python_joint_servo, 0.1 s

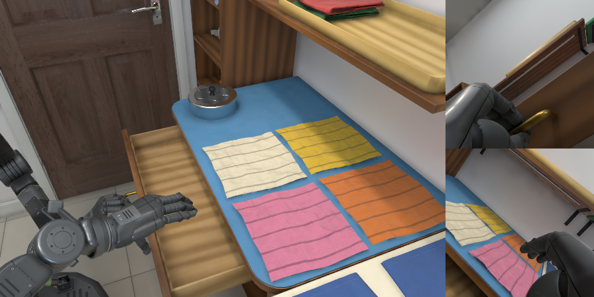R joints 58 90 -55 134 -143 30 -125, 479 -280 921, 47 17 -86, 81 29 50, 96, tips 15 -12 123, 21 106 124, 4 106 125, -13 107 122, -28 104 102. L joints 12 17 -68 84 -111 -76 119, 411 28 676, 97 -1 -25, -25 1 -97, 0, tips 15 -45 122, 21 -52 125, 5 -46 123, -13 -48 122, -28 -58 109. Torso joints 192. Base. Camera 440 -760 1470, 26 75 -61, 94 -35 -3
right.servo_j([1.018, 1.565, -0.968, 2.331, -2.502, 0.525, -2.185])
right.gripper.move(0.096)
right.move_thumb(0.015, -0.012, 0.123)
right.move_index(0.021, 0.106, 0.124)
right.move_middle(0.004, 0.106, 0.125)
right.move_ring(-0.013, 0.107, 0.122)
right.move_little(-0.028, 0.104, 0.102)
left.servo_j([0.206, 0.290, -1.191, 1.467, -1.943, -1.330, 2.075])
left.gripper.move(0.000)
left.move_thumb(0.015, -0.045, 0.122)
left.move_index(0.021, -0.052, 0.125)
left.move_middle(0.005, -0.046, 0.123)
left.move_ring(-0.013, -0.048, 0.122)
left.move_little(-0.028, -0.058, 0.109)
torso.move(0.192)
base.move(0.000, 0.000, 0.000)

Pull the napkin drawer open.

right.servo_j([1.018, 1.566, -0.968, 2.333, -2.504, 0.526, -2.182])
left.servo_j([0.172, 0.301, -1.204, 1.496, -1.962, -1.360, 2.063])
left.move_thumb(0.020, -0.077, 0.104)
left.move_index(0.019, -0.033, 0.115)
left.move_middle(0.005, -0.041, 0.120)
left.move_ring(-0.012, -0.044, 0.120)
left.move_little(-0.027, -0.055, 0.108)
